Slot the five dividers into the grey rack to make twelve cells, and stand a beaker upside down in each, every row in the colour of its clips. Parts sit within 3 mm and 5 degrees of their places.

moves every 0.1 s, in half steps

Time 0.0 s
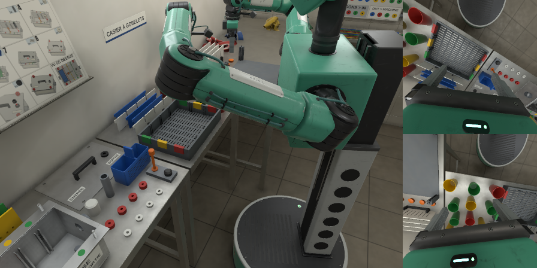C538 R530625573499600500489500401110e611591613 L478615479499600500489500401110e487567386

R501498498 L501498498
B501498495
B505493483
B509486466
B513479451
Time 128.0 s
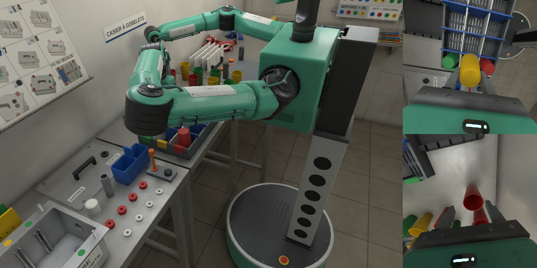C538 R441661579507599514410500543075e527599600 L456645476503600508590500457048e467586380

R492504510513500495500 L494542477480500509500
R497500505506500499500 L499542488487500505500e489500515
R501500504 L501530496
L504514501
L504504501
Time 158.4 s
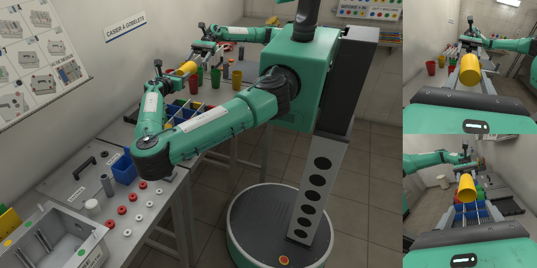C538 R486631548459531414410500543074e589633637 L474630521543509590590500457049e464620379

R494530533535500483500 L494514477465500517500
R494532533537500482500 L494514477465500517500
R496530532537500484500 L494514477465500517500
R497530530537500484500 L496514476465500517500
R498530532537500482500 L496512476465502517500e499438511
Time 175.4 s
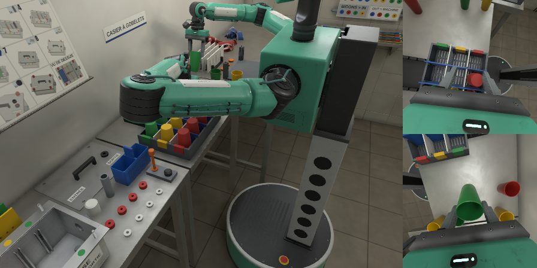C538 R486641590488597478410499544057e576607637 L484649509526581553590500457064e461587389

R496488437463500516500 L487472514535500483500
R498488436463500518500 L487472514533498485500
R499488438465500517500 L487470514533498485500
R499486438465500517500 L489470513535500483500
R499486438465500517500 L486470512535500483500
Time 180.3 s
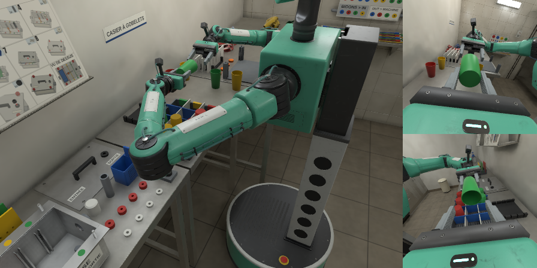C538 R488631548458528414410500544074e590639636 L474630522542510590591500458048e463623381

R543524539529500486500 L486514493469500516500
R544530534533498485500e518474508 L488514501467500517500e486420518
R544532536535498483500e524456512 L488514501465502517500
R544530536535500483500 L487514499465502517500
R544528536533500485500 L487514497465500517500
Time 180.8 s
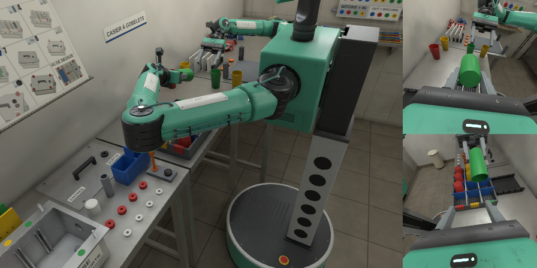C538 R500639558465558427410500543074e599627640 L470634522539543581590500457048e460603385

R544530534533500485500 L486514495465498517500
R544528536535500483500 L486512495465500517500
R545526538535500483500 L486512495465500515500
R545526538533500485500 L486512495465500515500
R545526538533500485500 L486512495467500517500
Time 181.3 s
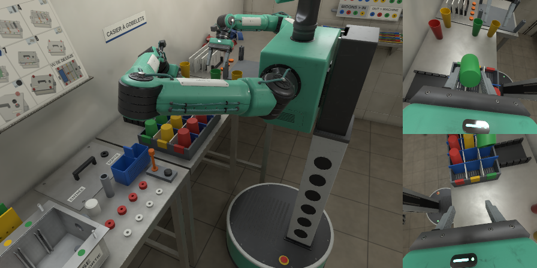C538 R511647568475582449410500544074e604620641 L465638521530572563591500457048e459586394

R545526538533500483500 L486510495467500517500e501438551
R544526536535498483500 L486510493467502517500e502438557
R547526538535498483500 L484510494465502517500
R545522538533500485500 L484510494465500517500
R545522538533500485500 L486508493465500517500
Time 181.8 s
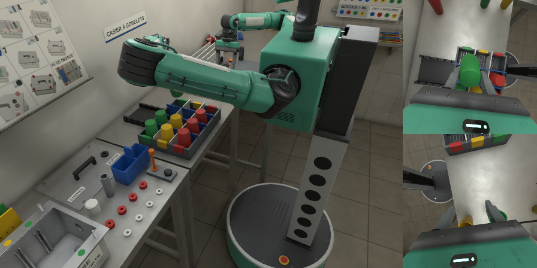C538 R523654579488597477410500543074e606616642 L461641520517591537590500457048e460570408

R545522538535500483500 L485508491467500517500
R545522538535500483500e494490501 L483508492467500517500
R545522538533500483500e498488500 L485508491467500515500e512462571
R545518538533500485500 L486508493467500515500
R540516533529500486500 L488524493472502513500
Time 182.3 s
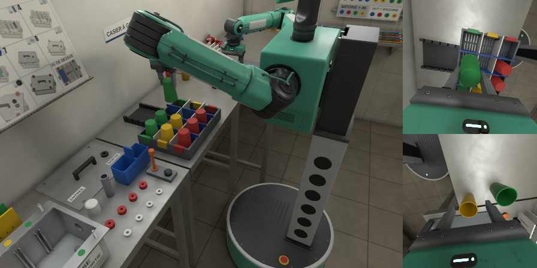C538 R535660589503600507410500543074e606614642 L456644519504600507590500457048e463559425

R534514526524500488500 L492544494480502511500e490514548
R523508519518500491500 L495544495489500507500e480534526
R513504509513500495500 L499534496
R507500502 L501516496
hold
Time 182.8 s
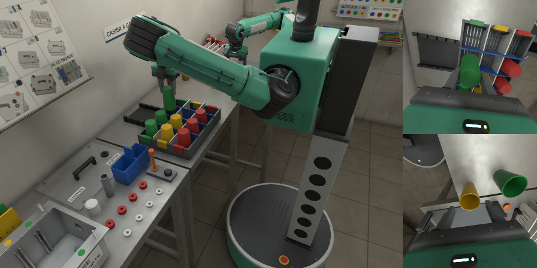C538 R539662593509598519410500544074e606614642 L455653518500600500590500457048e460563432

R503498497
hold
hold
hold
L499500496
R499498496
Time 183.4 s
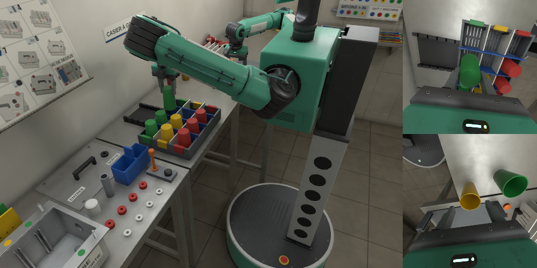C538 R539662593509598519410500544074e606614642 L455653518500600500590500457048e460564432

L499498496
hold
hold
hold
R502510501 L503508497
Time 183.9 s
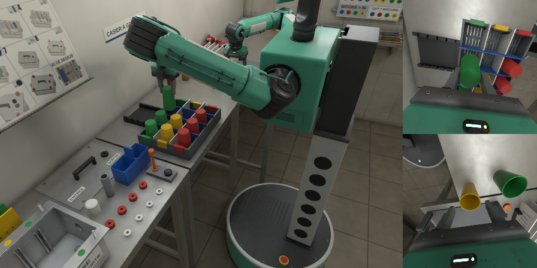C538 R539662593509598519410500543074e605614642 L455653518500600500590500457048e460564431

R505524505 L503520497
R506538509 L501536498
R507546511 L501548498
R504542507 L501556498
R505530503 L501556498e477552506
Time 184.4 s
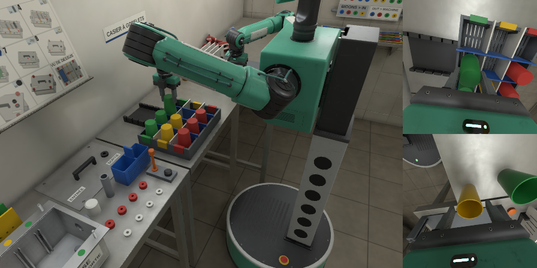C538 R540673596509598519410500543074e609618641 L455665518500600500590500457048e458569434

R502514501 L501548496502500500500e479550499
L501538496e486534503
R501498498 L501524498
L501516498
hold
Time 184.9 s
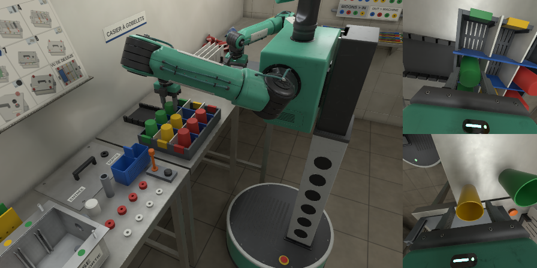C538 R540674596509598519410500543074e609618641 L455673518500600500590500457048e454576434

L501500498
R500498498500500500477 L501498498500500500516
hold
R501498498
hold
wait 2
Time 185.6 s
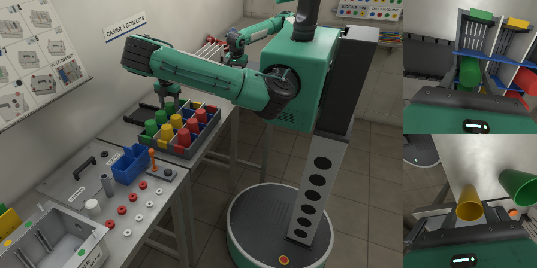C538 R540674596509598519410500543058e609618641 L455673518500600500590500457064e454576434

R501496498502500501490
R501484498 L501488498
R500468498500500500500 L501472498
R500442498 L501446498502500500500
R501418498 L503430497506500499500
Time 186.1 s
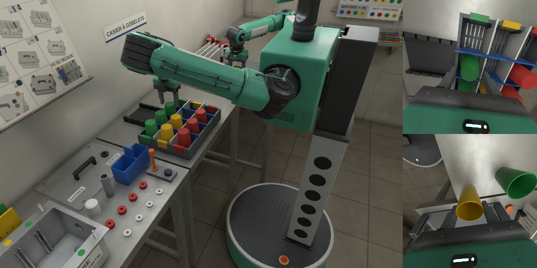C538 R540665596508598519410499543058e609616642 L455666518500600501590500457064e455574432

R499398496500500500500 L510438499518500491500
R496394491496500501500e485458500 L514458498528500487500e499508465
R479412474485500506500 L514472498533500483500e497524431
R463438462476500510500 L516476500535500483500
R455466452469500514500 L516478498535500483500
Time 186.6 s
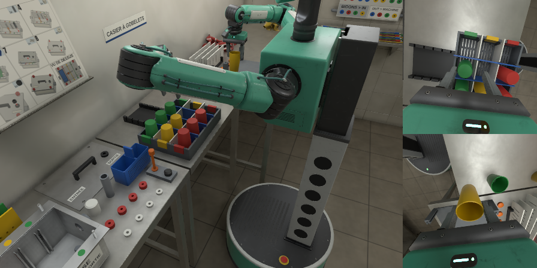C538 R535644590503600506410500543058e606608642 L459656518513595527590500457064e456577416

R452484448465500517500 L515472500535500485500
R454492448465500517500 L517474502535498483500
R454492448465500517500e491510498 L517474502535500483500
R452490448465500517500 L516472500535500483500
R452490450465500517500 L516470498535500483500
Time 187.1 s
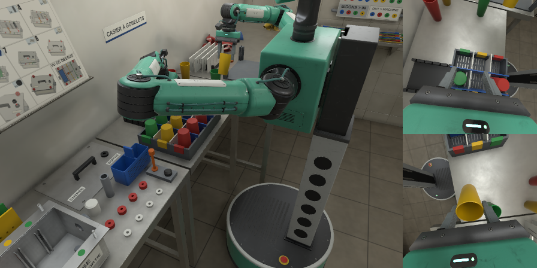C538 R521641577488596474410500543058e603611642 L463649519526579556590500457064e457589398

R452490450465500517500 L516470498533500483500
R452488450465500517500 L516472500533500483500
R452488448465500517500 L516472500535500483500e511546462
R452486450463502518500 L514470498535500483500e512550460
R454486450463502518500 L514468498535500485500e512554466
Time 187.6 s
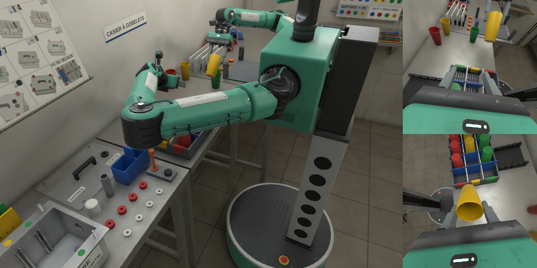C538 R509639565475582448410500543058e599617641 L466642518536556575590500457064e460602386

R455484452465500517500 L515470496535500485500
R455484452465500517500 L515470496535500483500
R455484452465500517500 L514468497533500483500
R453484452465500517500e471536491 L515468496533500483500
R455484454465500517500 L515468496535500483500
